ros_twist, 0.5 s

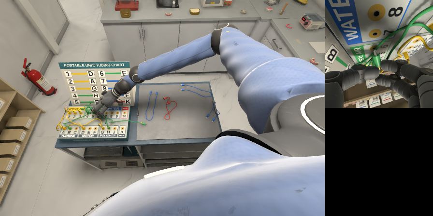R 722 126 106, 12 80 -59, -89 35 29, 0, tips 0 -10 159, 15 12 160, -15 4 161. Base. Head -25 58. Camera 120 -35 900, 47 -22 -85, -43 -90 0

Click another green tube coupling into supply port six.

twist: {linear: {x: 0.013, y: 0.042, z: 0.001}, angular: {x: 0.00, y: 0.00, z: 0.00}}
gripper: {position: 0.000}
thumb: {thumb_x: 0.000, thumb_y: 0.000, thumb_z: 0.000}
index: {index_x: 0.000, index_y: 0.000, index_z: 0.000}
middle: {middle_x: 0.000, middle_y: 0.000, middle_z: 0.000}
cmd_vel: {linear: {x: 0.000, y: 0.000}, angular: {z: 0.000}}
head: {pan: 0.00, tilt: 0.00}
